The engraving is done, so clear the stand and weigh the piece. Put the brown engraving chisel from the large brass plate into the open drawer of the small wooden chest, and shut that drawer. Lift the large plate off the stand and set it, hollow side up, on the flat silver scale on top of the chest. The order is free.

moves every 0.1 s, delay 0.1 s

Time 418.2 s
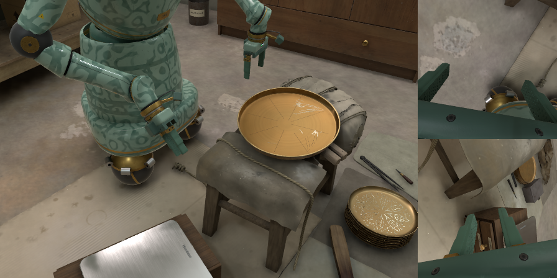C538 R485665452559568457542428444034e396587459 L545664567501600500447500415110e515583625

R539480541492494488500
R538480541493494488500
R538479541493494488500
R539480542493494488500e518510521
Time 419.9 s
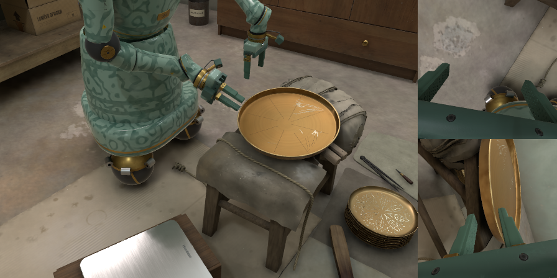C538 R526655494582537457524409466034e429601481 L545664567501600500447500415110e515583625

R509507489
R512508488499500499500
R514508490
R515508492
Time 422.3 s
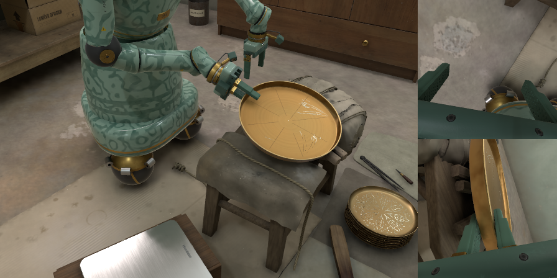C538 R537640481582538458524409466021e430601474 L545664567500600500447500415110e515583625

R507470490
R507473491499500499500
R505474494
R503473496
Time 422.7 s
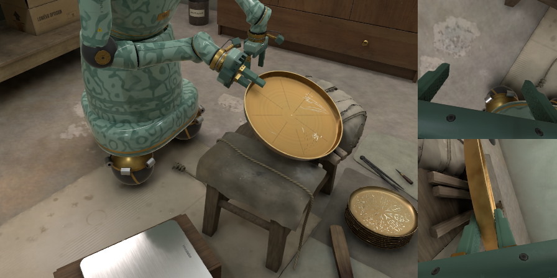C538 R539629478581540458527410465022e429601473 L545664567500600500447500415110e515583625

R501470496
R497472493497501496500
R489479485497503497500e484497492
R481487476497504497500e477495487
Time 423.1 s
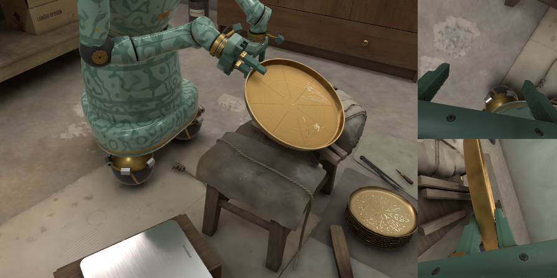C538 R537618475580541457526410465022e426601473 L545664567500600500447500415110e515583625

R475496469497505498500e470493484
R471501465496506499500
R470503463496506499500
R469503463496506499500
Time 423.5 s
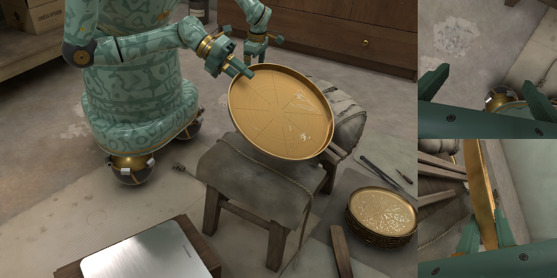C538 R524618462576541450525410464022e415598466 L545664567500600500447500415110e515583625

R469503464496506500500
R469503464496506500500e469484483
R469503463496506499500e470482482
R469503463495506499500e470480483
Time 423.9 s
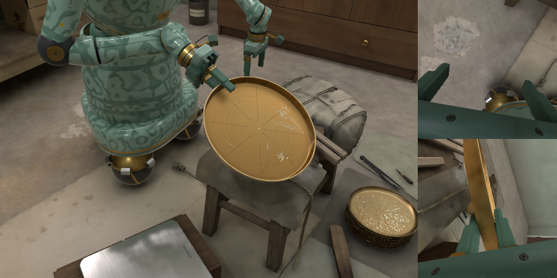C538 R511620447570543443525411463022e403592459 L545664567500600500447500415110e515583625

R469504464495506500500e472479486
R469506464496506500500e473478487
R470508464496506500500e475478487
R470510464495506500500e477478488
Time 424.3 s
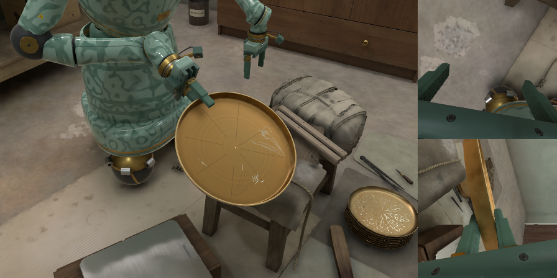C538 R497623433564544437524411462022e394584453 L545664567500600500447500415110e515583625

R470512465495506500500e479478489
R470513465495506501500
R470515466496506501500
R470516466496506501500
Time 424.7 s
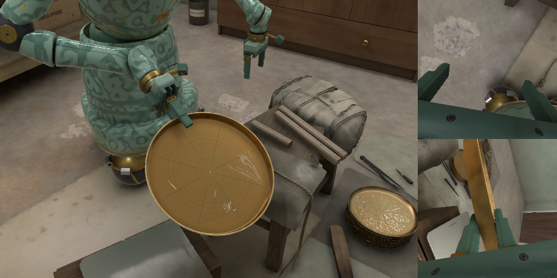C538 R484629419557545431524411462022e388577448 L545664567500600500447500415110e515583625

R471518468495506501500
R471518468495506501500
R471519469496506501500e492490497
R472519469496506501500e494491496
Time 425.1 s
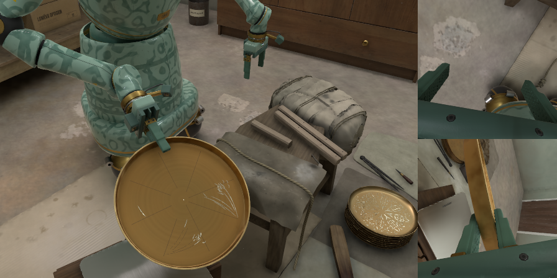C538 R471637406550545426523411461022e385573445 L545664567501600500447500415110e515583625

R477519473495505500500
R482518479496503500500
R488520488497503501500
R494520494
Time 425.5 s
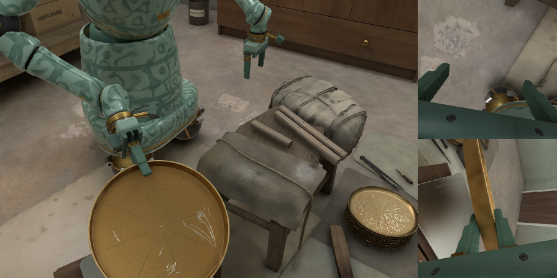C538 R463645397545546423523411461022e386573444 L545664567501600500447501415110e515583625

R498518498
R499515499
R500508500
hold
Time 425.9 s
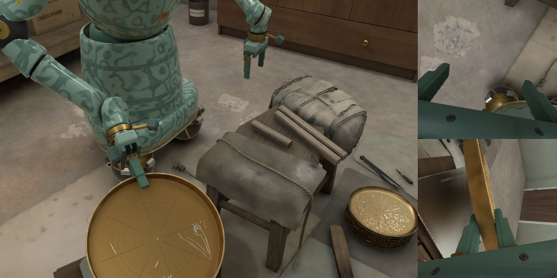C538 R462652397545546423523411461022e389577446 L545664567500600500447501415110e515583625

R501499500496500499500
hold
R501499499496500498500
R501498499495500498500
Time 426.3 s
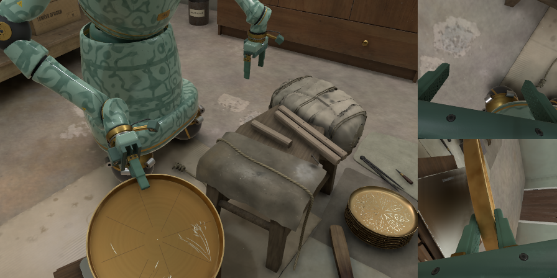C538 R462652397545545423523411461022e389577446 L545664567500600500447501415110e515583625

hold
R500498500496501499500
hold
R501498500496500498500
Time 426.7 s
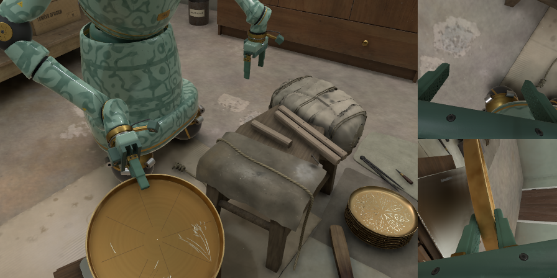C538 R462652397545544422522410463022e389577447 L545664567501600500447501415110e515583625

hold
R501499500496500499500
hold
hold
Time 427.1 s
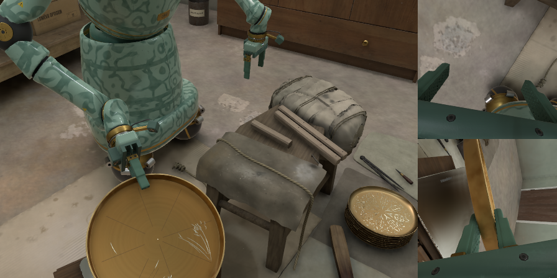C538 R462652397545543422522410463022e389578447 L545664567500600500447501415110e515583625

R500503501
R500508502
R501511503
R501511503
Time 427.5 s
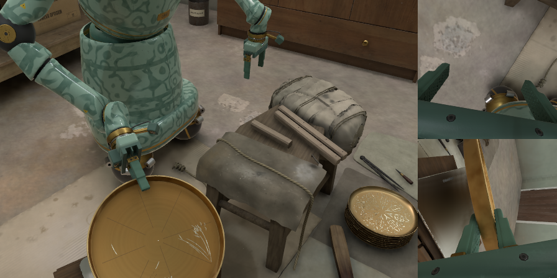C538 R462655397545543422522410464022e391579448 L545664567500600500447501415110e515583625

R501511504
R500512504
R500511503
R501511503
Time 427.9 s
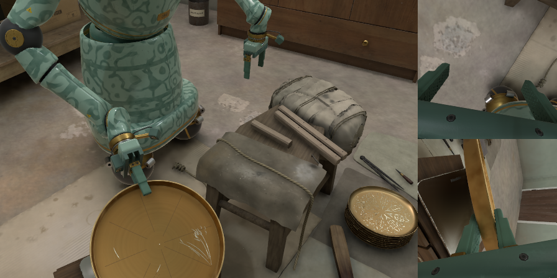C538 R462661399545543422522410464022e393583450 L545664567500600500447501415110e515583625

R499512504
R498514505
R496520507
R494527510500501502500
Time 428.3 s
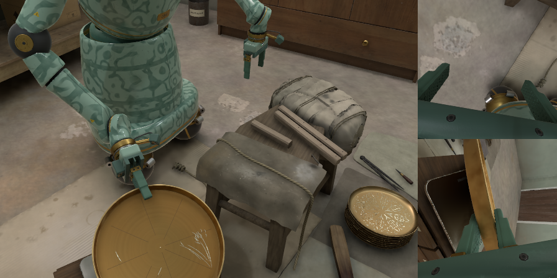C538 R462667401546539420520408466022e398587453 L545664567501600500447501415110e515583625

R493533511
R493537510502500503500
R493536508
R494532507
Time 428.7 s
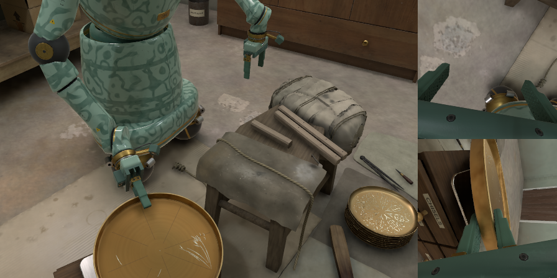C538 R460680405546541421521409465020e407593456 L545664567500600500447501415110e515583625

R496525505501501503500
R497518503
R498511501501500502500
hold
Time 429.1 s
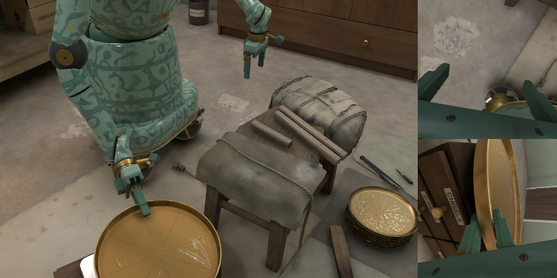C538 R459688406545543422522410463019e415596458 L545664567500600500447500415110e515583625

R500502500
hold
hold
R500504500
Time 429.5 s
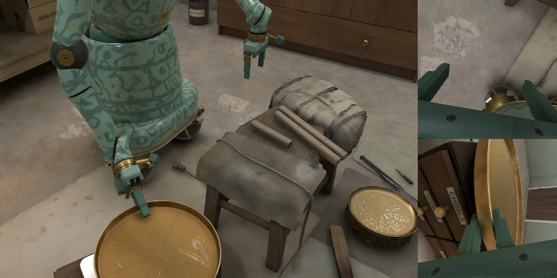C538 R459688406545544422522410462019e415596458 L545664567500600500447501415110e515583625

R500506500500500501500
R500507500501500502500
R499508500
R499508500
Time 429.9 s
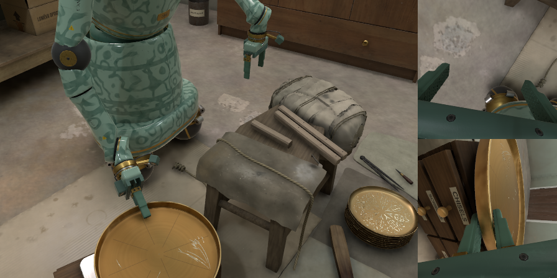C538 R459690407545545423523411461019e417597458 L545664567501600500447501415110e515583625

R500508500
R500508500
R500509500
R499509500
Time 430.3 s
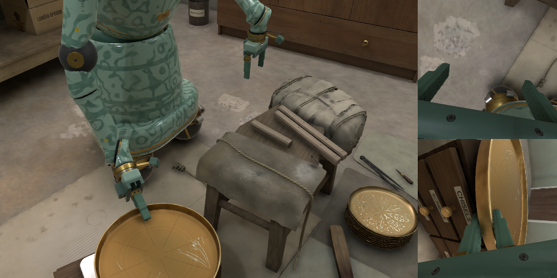C538 R459692407545545423522411461019e421598458 L545664567501600500447500415110e515583625

R500501500
hold
hold
hold
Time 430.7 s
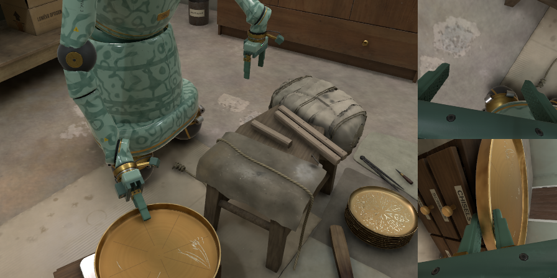C538 R458692407544546423523411460018e419598458 L545664567500600500447500415110e515583625

hold
hold
R500502499499499500510
hold
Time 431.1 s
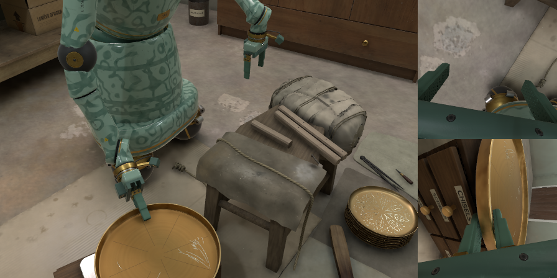C538 R459691407544546423523411461028e419598458 L545664567501600500447500415110e515583625

hold
hold
R499501503
R496498508
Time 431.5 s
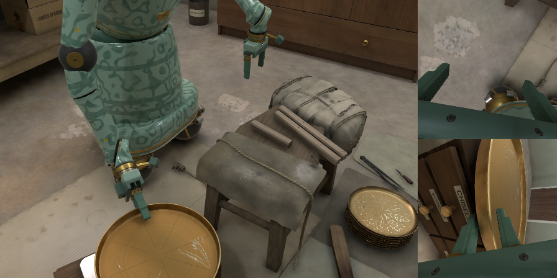C538 R458691407544545423523411461028e419597458 L545664567500600500447500415110e515583625

R492495513
R489492517
R489490518
R490487518500500500500
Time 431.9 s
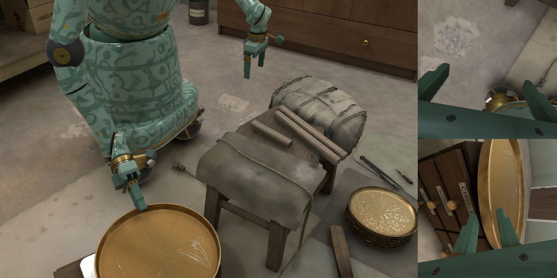C538 R454687414544545423524411461028e409595461 L545664567501600500447500415110e515583625

R491479515
R494468510
R497461506
R498460505
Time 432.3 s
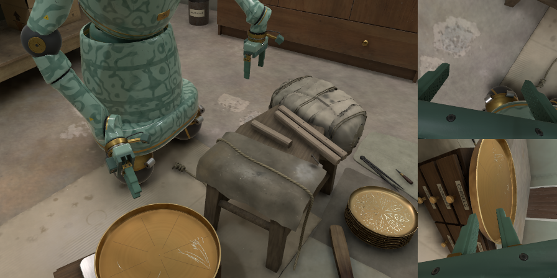C538 R451675419544546423524411461028e394586462 L545664567501600500447500415110e515583625

R498466504
R499475502
R500485501
hold
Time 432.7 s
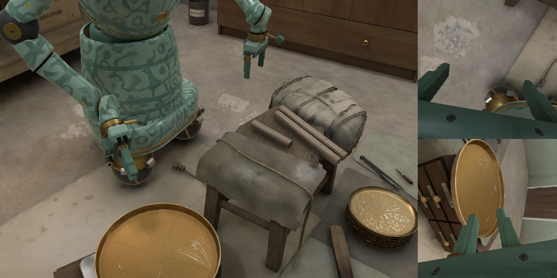C538 R451663420544546423524411461028e386580462 L545664567501600500447500415110e515583625

R500500500500500500500
R501502500
hold
hold
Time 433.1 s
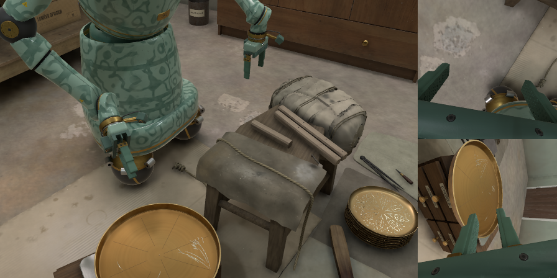C538 R451662420544546423524411461028e385579462 L545664567501600500447500415110e515583625

hold
hold
hold
hold
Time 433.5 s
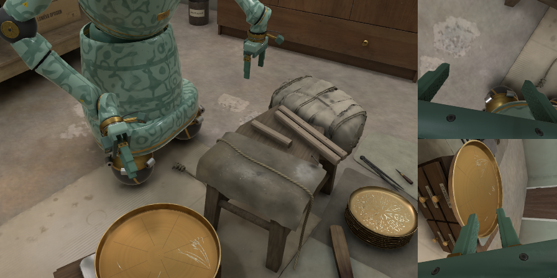C538 R451662420544546423524411461028e385579462 L545664567501600500447500415110e515583625

done
